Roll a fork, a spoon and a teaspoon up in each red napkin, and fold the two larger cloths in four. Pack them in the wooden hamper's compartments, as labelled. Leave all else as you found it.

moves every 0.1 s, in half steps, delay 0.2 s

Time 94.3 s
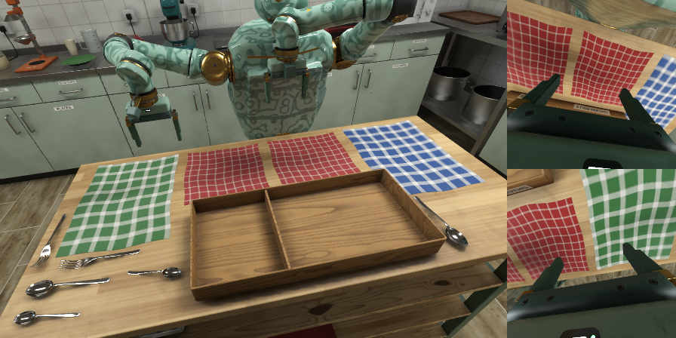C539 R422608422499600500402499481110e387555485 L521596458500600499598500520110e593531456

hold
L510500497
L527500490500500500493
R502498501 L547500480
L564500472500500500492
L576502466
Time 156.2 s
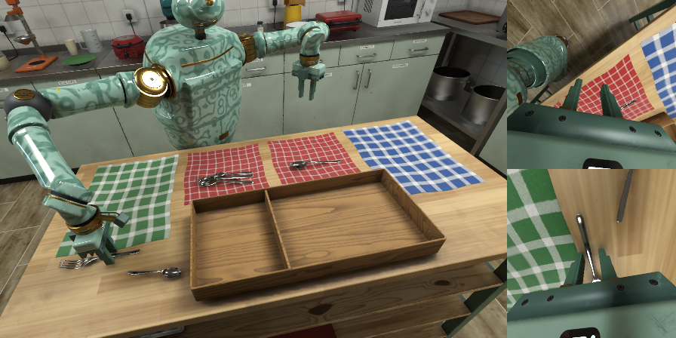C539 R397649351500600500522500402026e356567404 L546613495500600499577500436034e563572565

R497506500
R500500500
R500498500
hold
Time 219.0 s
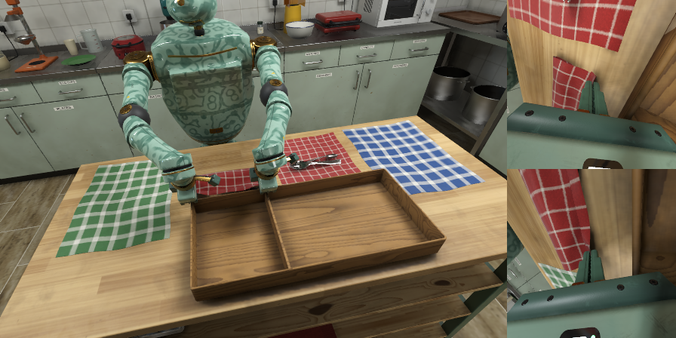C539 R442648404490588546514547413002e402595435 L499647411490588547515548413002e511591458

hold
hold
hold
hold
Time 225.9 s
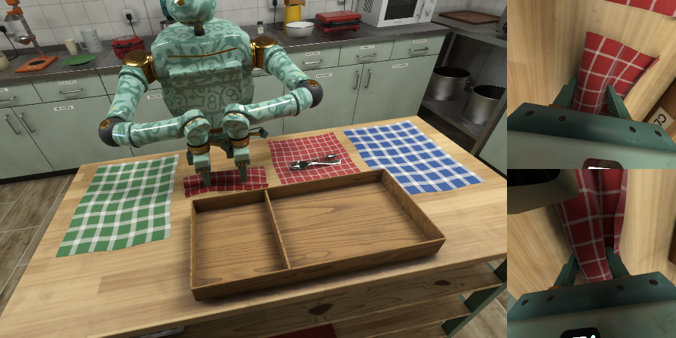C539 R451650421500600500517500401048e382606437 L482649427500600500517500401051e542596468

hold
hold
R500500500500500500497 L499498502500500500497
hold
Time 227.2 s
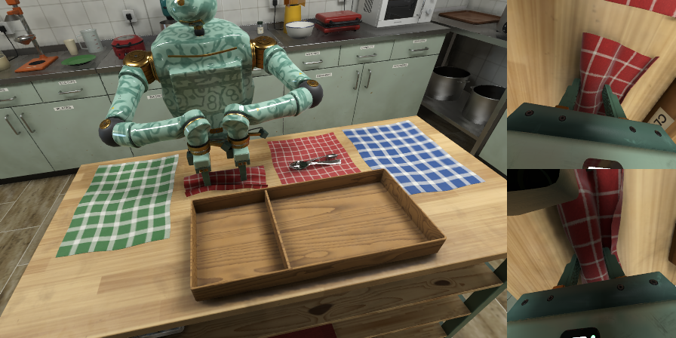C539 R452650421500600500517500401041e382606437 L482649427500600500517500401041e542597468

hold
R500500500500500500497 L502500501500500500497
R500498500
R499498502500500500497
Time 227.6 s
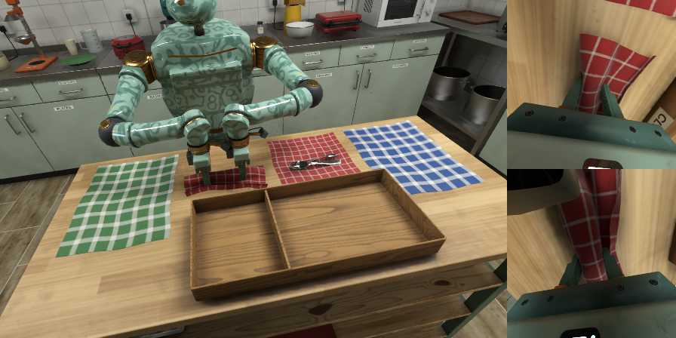C539 R452650421501600500517500401036e381606437 L482649427500600500517500401033e542596467

L499498502
hold
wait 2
R499498502500500500497 L499498502500500500497
hold
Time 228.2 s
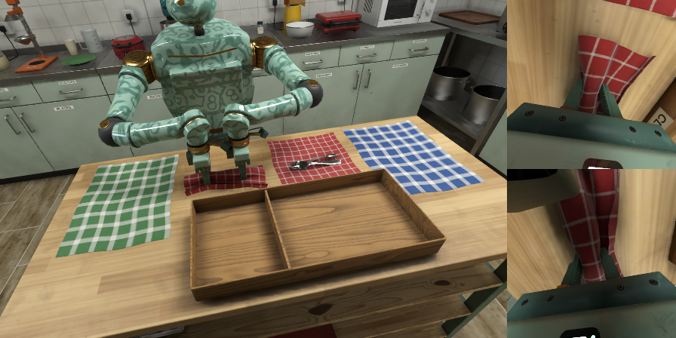C539 R451650421501600500517500401033e381606437 L482649427500600500517500401033e542596467

R500500500500500500497 L500500500500500500497
hold
R502498501500500500497 L502500501500500500497
hold
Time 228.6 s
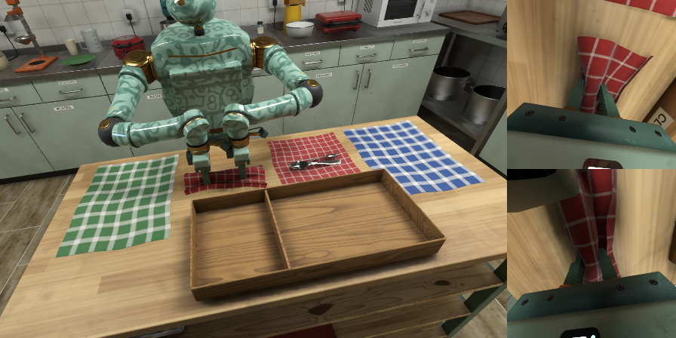C539 R451650421501600500517500401027e381606437 L482649427500600500517500401028e542596467

R499500502 L499498502
R499500502500500500497 L499498502500500500497
hold
R500498500500500500497 L500500500500500500497
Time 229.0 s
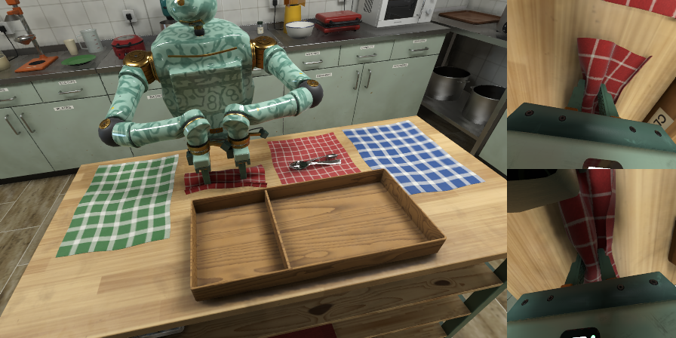C539 R451650421501600500517500401024e381606437 L482649427500600500517500401025e542596467

hold
hold
R499500502500500500497 L500498503500500500497
hold
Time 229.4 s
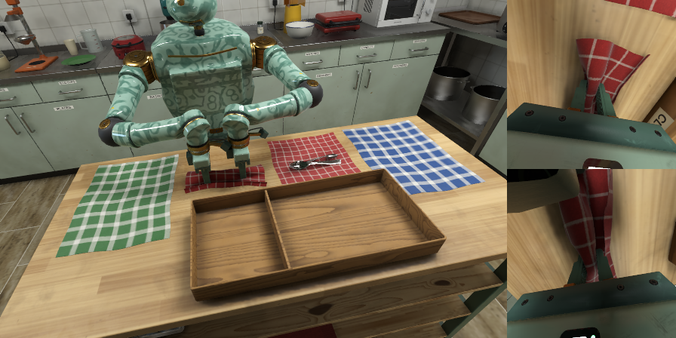C539 R451650421501600500517500401019e381606437 L482649427500600500517500401019e542596467

L500500500500500500497
L500500500
hold
L502500501498500499497
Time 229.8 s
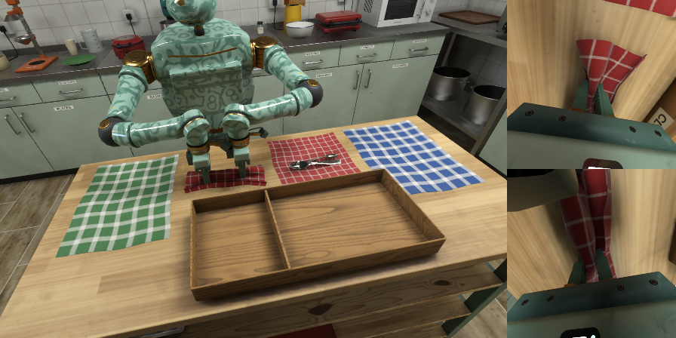C539 R451650421501600500517500401018e381606437 L482649427500600500517500401015e542596467

hold
L500500500500500500497
hold
hold
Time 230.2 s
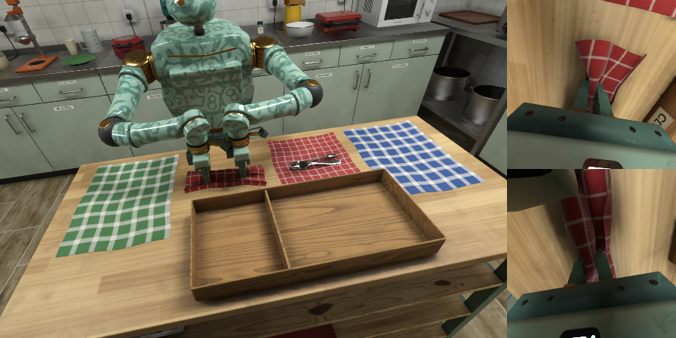C539 R451650421501600500517500401018e381606437 L482649427501600500517500401013e542596467

hold
hold
hold
R500494500497500500496 L500494503498498499497
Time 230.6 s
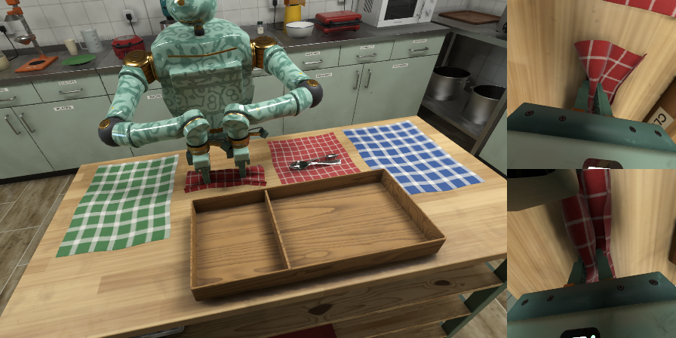C539 R451650421501600500517500401019e381606437 L482649427500600500517500401012e542596467

R502488501496500499500 L500488503496498499500
R500482503496502499500 L500482503494498501500
R499476504493502500500 L499478502493498500500
R498472506490502500500 L499474504491498499497
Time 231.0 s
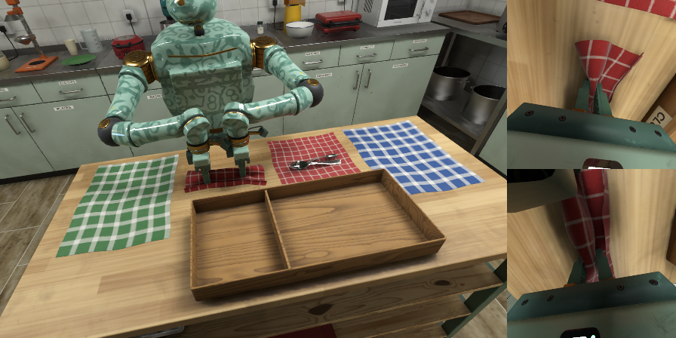C539 R451649421501600499518499402019e381605437 L482648427501600499517499401010e542596468

R498472506490500497500 L499472504490498497500
R500472507488500496500 L499472504487498498500
R499474509487502498500 L500474507487498498500
R497476510488502499500 L499476509487498498500
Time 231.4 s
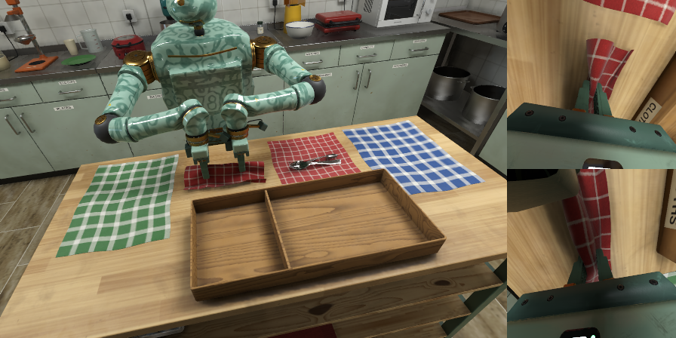C539 R451643422502600492517491402019e380602436 L482643427502600492517492402010e544592468

R499478509490500497500 L499478509487498498500
R497484508491500499500 L499482504490498497500
R498488506494502498500 L499488504494496498500
hold
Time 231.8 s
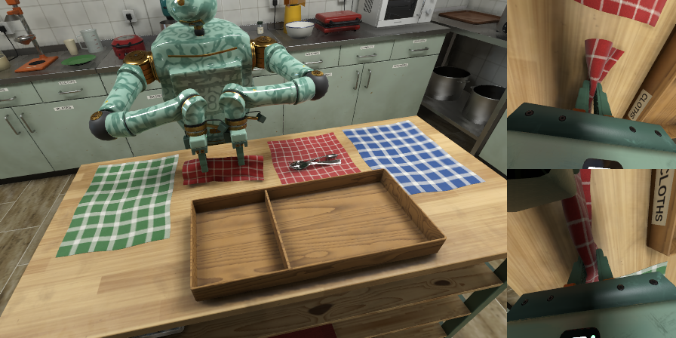C539 R451638424504598482517482403019e378598435 L482638429503598482516482403010e546589468

hold
hold
hold
hold
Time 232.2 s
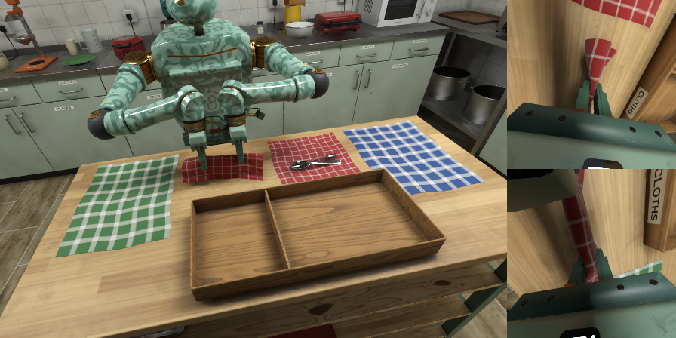C539 R451637424504598479516479404019e377597435 L481636430504598480517479404010e546588468

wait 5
R500498500497500500500 L501498498497498500500
R500498497493500500500 L502498494493498500500
R502500494491502499500 L503500490490498500500
R503502490490502497500 L504502488488498499500
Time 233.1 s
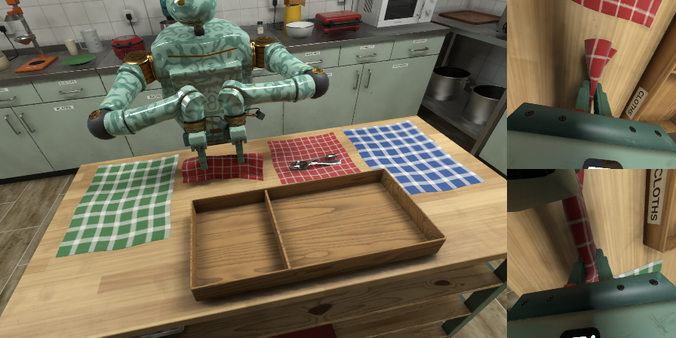C539 R451637424504598479517478404019e378597435 L481636429504598479516479404010e546588468

R502504487488500496500e499520504 L503502485487498498500
R502506484487500498500e498522506 L503504482485498497500
R502508484487502498500 L504506481484498498500
R503508482485502497500 L504506481484498498500
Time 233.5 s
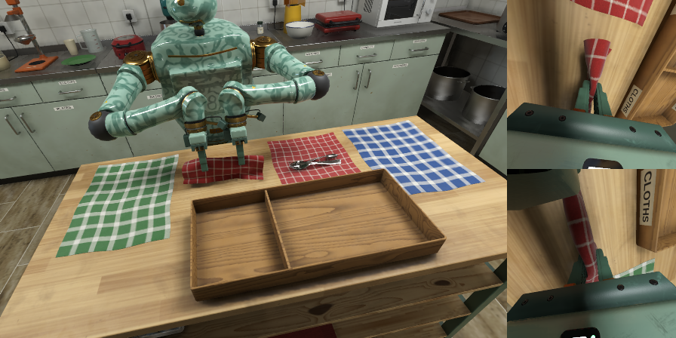C539 R452637421506595471516470406019e377600436 L482637427505596471516471406010e547590469

R503512482485500497500 L504510481484496498500
R504516481485500497500 L504514478484496498500
R505518479485500497500 L505516479486498499500
R505516479485500497500 L505514479486498499500
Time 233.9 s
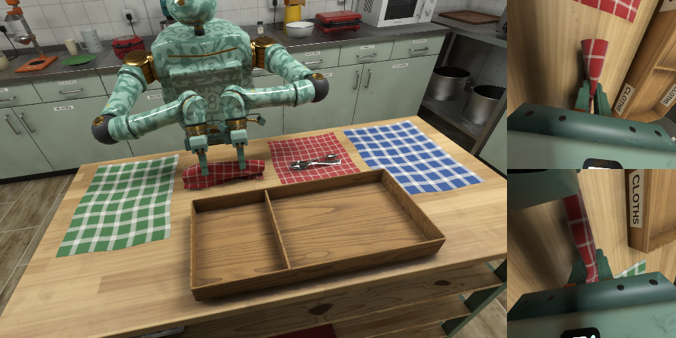C539 R452639417508592461515460410018e377604437 L483639422508592461515460410010e547593469

R502514480487500498500 L504512478485498497500
R502514480487502498500 L504512478485498497500
R502514480487502498500 L504512478486498499500
R504514481488500496500 L505512479487498501500
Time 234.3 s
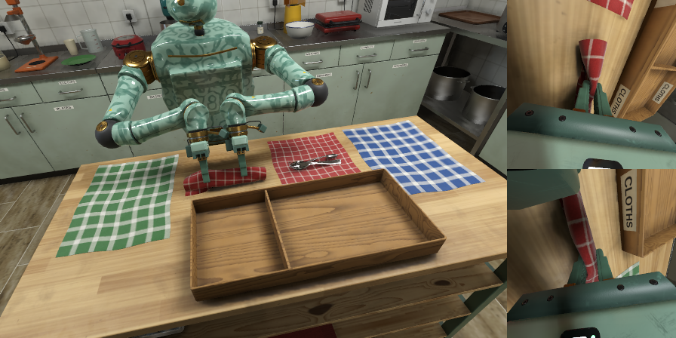C539 R453643412510587451515450415018e377609439 L484642417510587451514450414010e546597470

R504512481488500496500 L504510481488498499500
R503510482490500497500 L503508482488498499500
R502508487492500497500 L503506485490498500500
R501506491494500498500 L503504490494498501500
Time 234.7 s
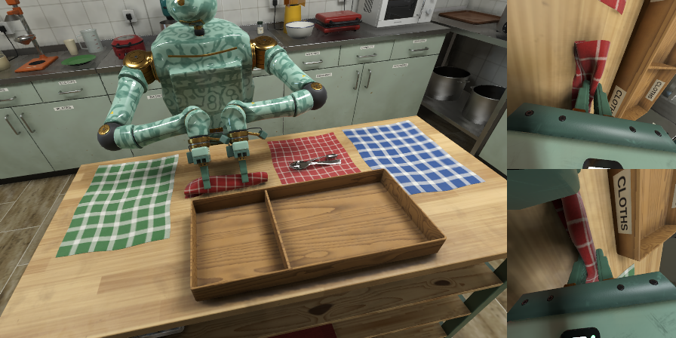C539 R454646408511581443514442420018e377612440 L485645413511582444513442419010e546601471

R501504496 L500502493
hold
hold
hold
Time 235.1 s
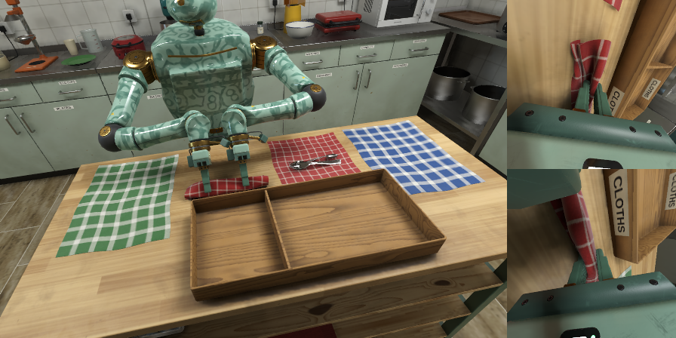C539 R455647405512579439513438422018e376613441 L486647410512579440512439422010e546602471

hold
hold
hold
hold
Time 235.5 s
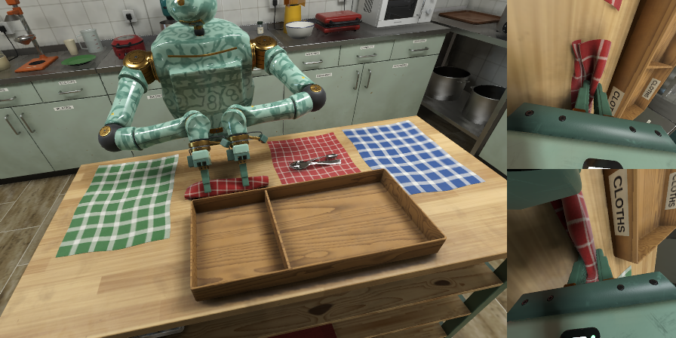C539 R455647405512579439513438422018e376613441 L486647410512579440513439422010e546602471

hold
hold
hold
R500500500500502500510 L500496500497498500509
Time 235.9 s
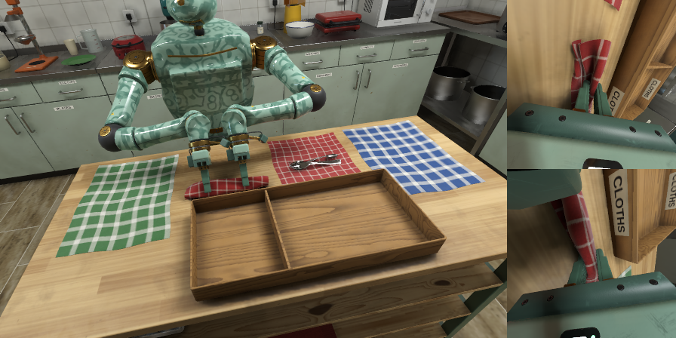C539 R455647405512579439513438422018e376613441 L486647410512579440513439422010e546602471

R500498500501502498516 L499494502497498500524
R499498504 L499494502499496502500
R499500502502500501512 L500498503500498503512
R500496500 L502494501
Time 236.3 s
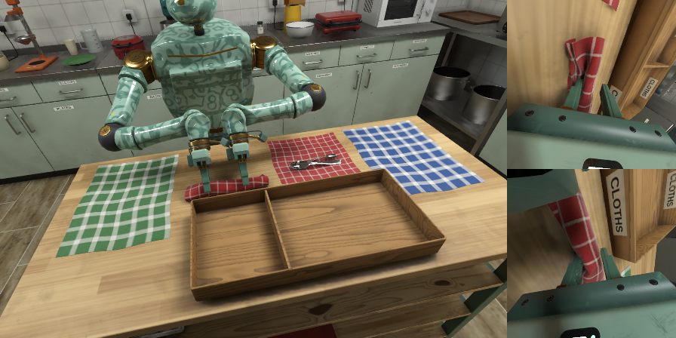C539 R455646405512579439512438422034e376613441 L485645410512578439513438423033e546602471

R499500502 L500498503
R499500502 L500498500
hold
hold
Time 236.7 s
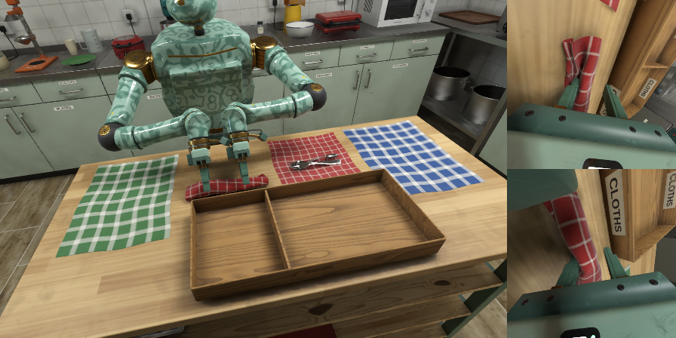C539 R455645405512579440512439422045e377613441 L485644410512579439514438423045e546601471

R500500500
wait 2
R499494509502500501500 L499494509501500498500
R497488518504500501503 L496488519504500498503
R494480525504498501500 L493480527507500500500
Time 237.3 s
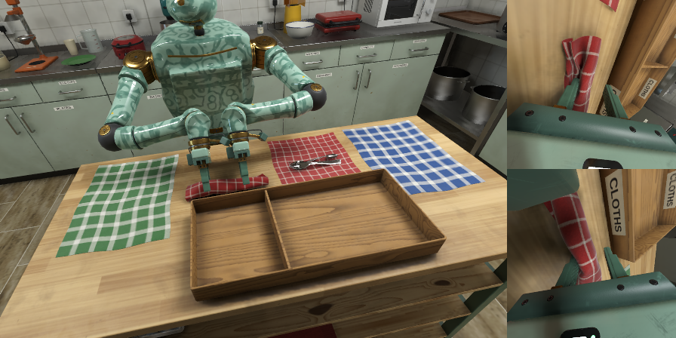C539 R455645405512579440512439422046e377613441 L485644410512579439514438423046e546601471

R492476531506498502500 L494476533509502501500
R493472534510500503500 L494474535512502501500
R493470534515500503500 L495472534514500501500
R487470535519500504500 L497472535520500502500
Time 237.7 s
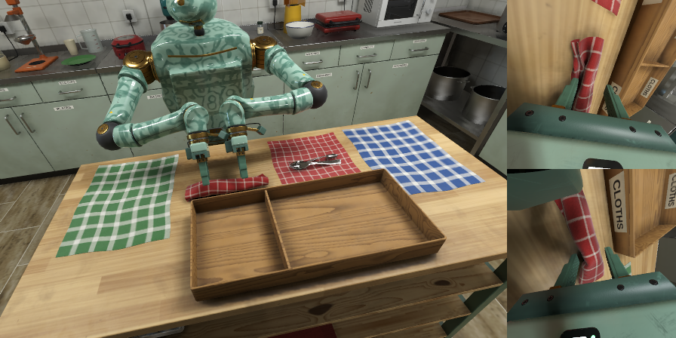C539 R453642410512581443514442420049e376611440 L484641415511581443514442420049e547598471

R481470533524500505496e495468489 L501472536522500504496e507472497
R478472531524500505500 L507472535524500505500e509472501
R475472528524500505500 L514474532525500503496e512470504
R470472525524500505500 L517472532525500503500
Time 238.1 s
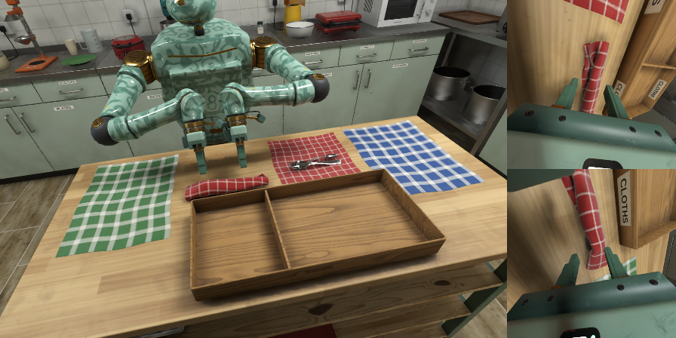C539 R451635418509589455515454413045e376604437 L484635423509588454514453413047e548592470

R466472523524500505496 L519472531522500504500
R467474518521500505500 L523474526521500505500
R469478515519500504500 L522478521519500504497
R476484510516500504500 L518484516516498502500
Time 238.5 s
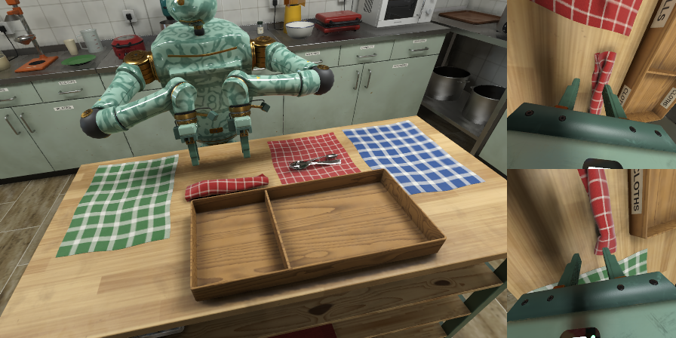C539 R444629423506595471516470406041e371596436 L487629430506595471516470406043e551585471

R483488507510500503500 L512488511512500501500
R490492503506500502500 L508494506
hold
hold
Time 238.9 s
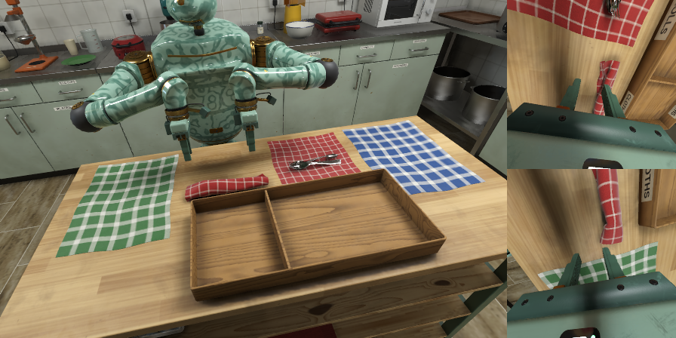C539 R439626425504598482517482403041e367590436 L491625434504598482516482403040e554581473

hold
hold
B500505500
B501515500
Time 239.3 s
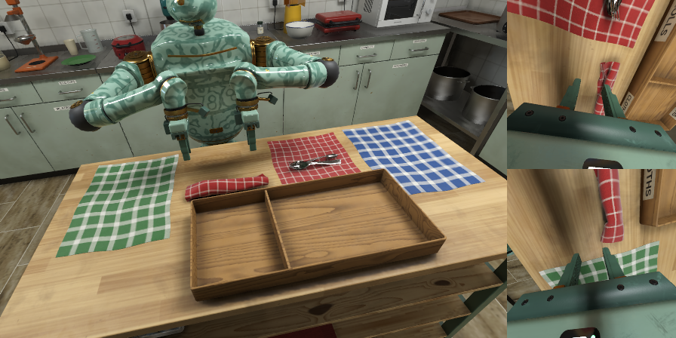C539 R439625425503599483517483403041e367590436 L492625434504598483516482403040e555581474

B501526499
B501535499
B502544500
B502551499
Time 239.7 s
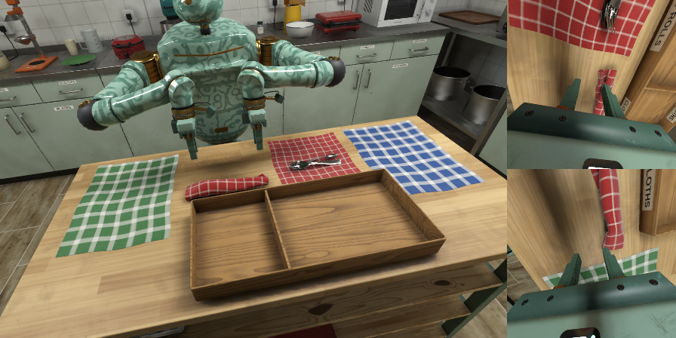C539 R446625427503599483517483403041e373590437 L499625435504598483516482403040e560581474

B502556499
B502560499
B502562499
B502562499
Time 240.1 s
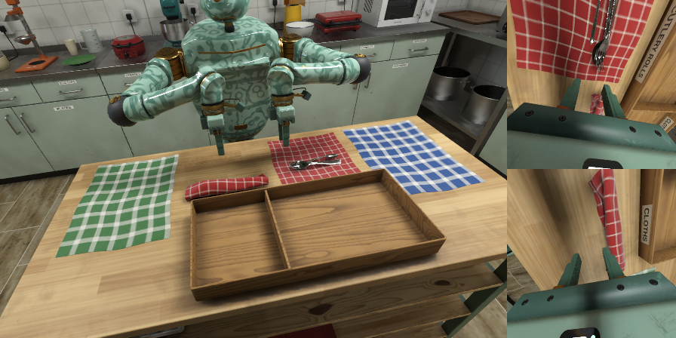C539 R469625430503599483517483403041e394590441 L522625439504598483516482403040e582581478

B503560499
B503557499
B502551499
B501544500
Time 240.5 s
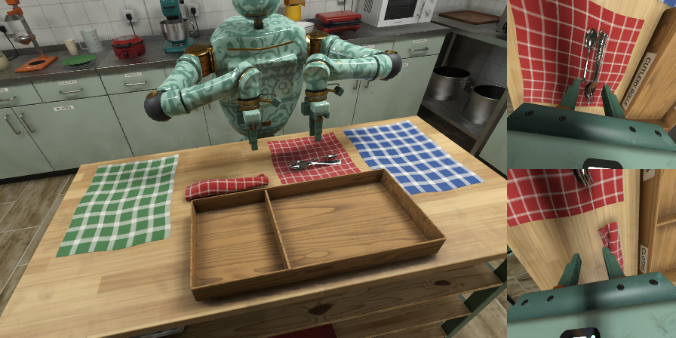C539 R495625435503599483517483403041e420590445 L548625443504598483515482403040e608581482

B501536500
B501526499
B501516499
hold
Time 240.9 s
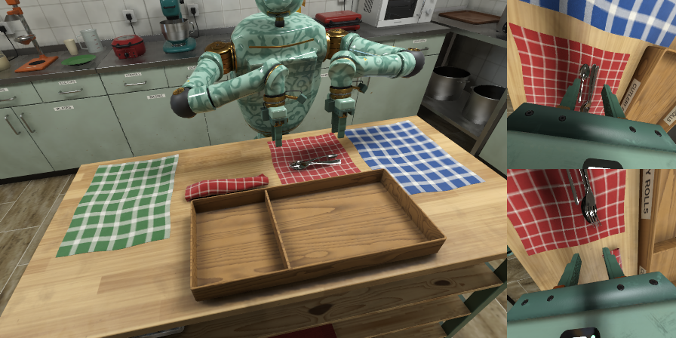C539 R513625438503599483516483403041e440590449 L566625446504598483515482403040e628581485

hold
R498500499500500500497 L498498499500500500497 B500500500
R502500487503500500500 L507500487503500500500
R507500473506500502495 L516502474506500502496
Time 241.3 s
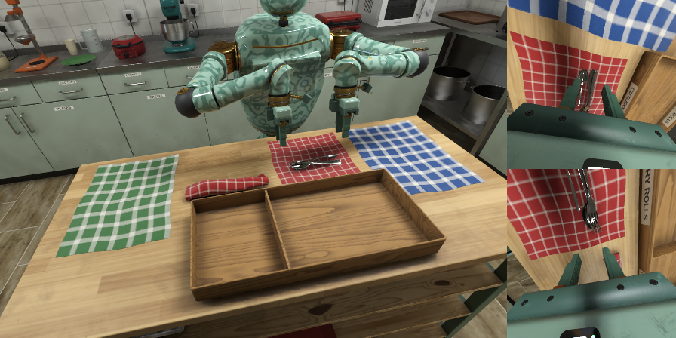C539 R515625438503599483516483403039e444590449 L568625446504598483515482403039e632581485

R506504457510500503500 L520504462510500503500
R506508447513500502495 L524506453513498502495
R507512446516500502500 L525512449515498503500
R509516447516500502500 L522518449516498504500
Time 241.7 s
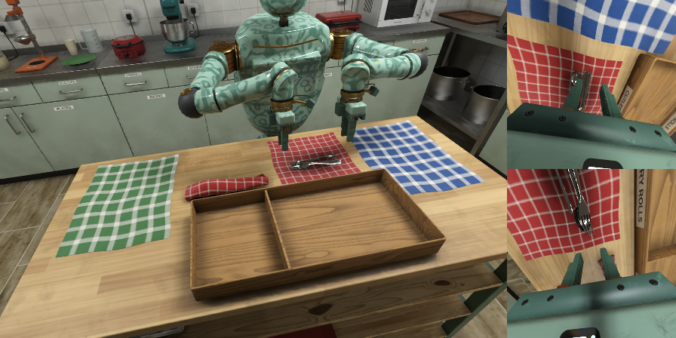C539 R517626431502599490517489402028e446590449 L572626439503599489516489402028e631582485

R510526453512500501500 L516528454512500504500
R508536459e532534501 L509536460504500501500
R506546467500500500500 L506544467
R506552475 L503550475498500499497
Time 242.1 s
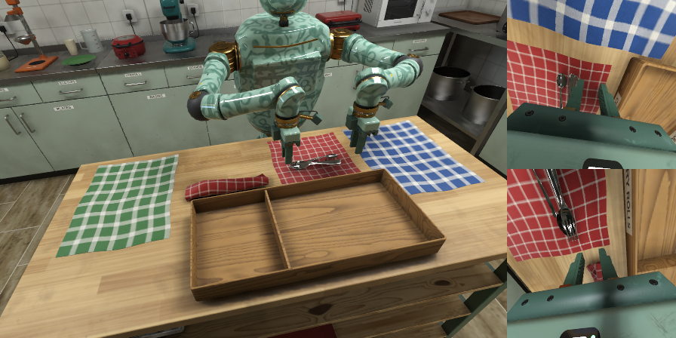C539 R519631419500600500517500401028e453592448 L577631428500600500517500401028e627585481

R504546484 L502546484499500502497
R503534490 L501536491
R502518497 L500518497498500499500
R500506500 L500504500
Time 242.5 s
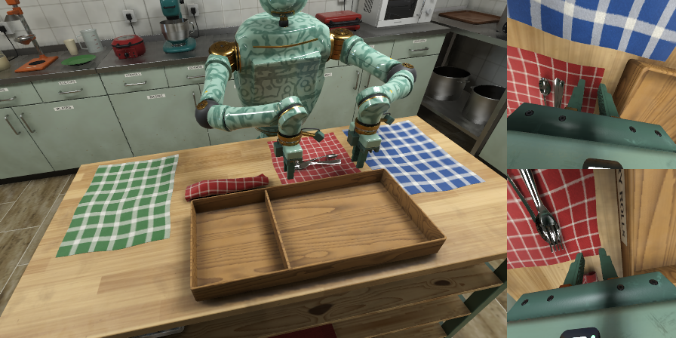C539 R520641414500600501517501401028e458600449 L578641423500600501517501401025e623592480

hold
hold
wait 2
R499508502 L500506500
R500516500 L502516501
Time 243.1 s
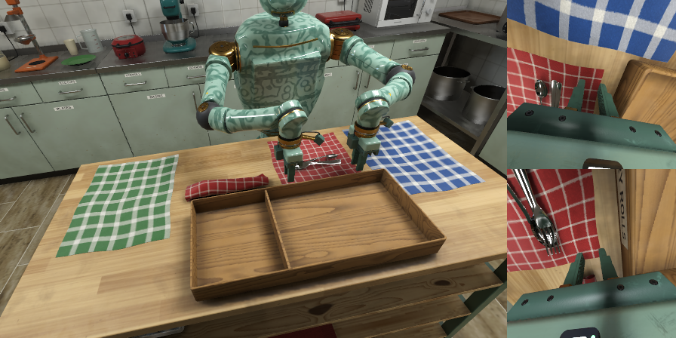C539 R520643414500600500517500401028e458602449 L578643423500600500517500401025e622593480

R500520500 L502520501
R500518500 L503518500499500502500
R500520500 L503518500
R502518501 L503518502
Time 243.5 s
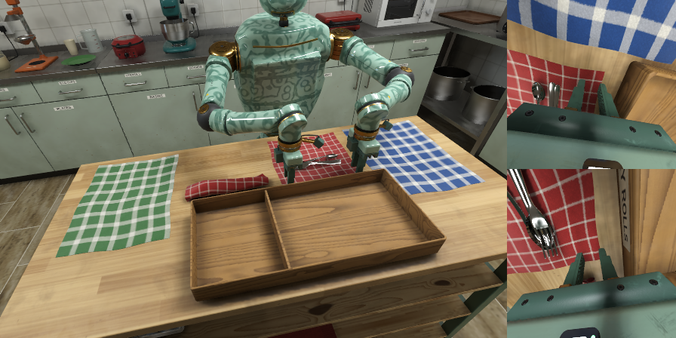C539 R520646414500600500517500401028e458604450 L578646423500600500517500401025e622595480

R502510501
R499502502
hold
hold
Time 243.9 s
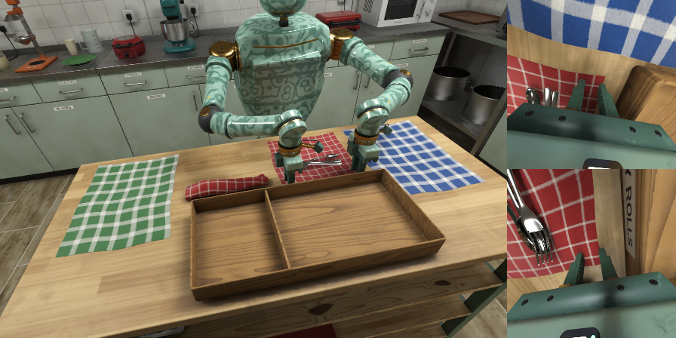C539 R520650414500600500517500401028e459607451 L579650423500600500517500401025e623598481

L500500500
R500502500 L500502500
R500504500 L499504502
R500504503 L499506502
